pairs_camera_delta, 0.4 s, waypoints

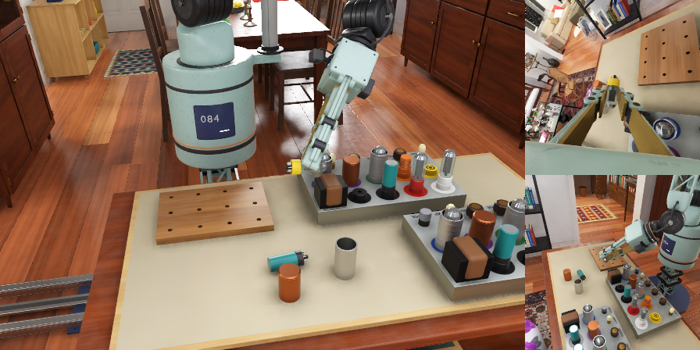R 97 -33 897, -39 90 -20, -12 17 98, 26. Base. Camera 617, -3 -86 -52

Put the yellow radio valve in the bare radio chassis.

position x=+50 y=-22 z=+13 rotation rx=-13.9 ry=+21.3 rz=+1.1 grip=-9 | base forward=+0 left=+0 turn_left=+0.0
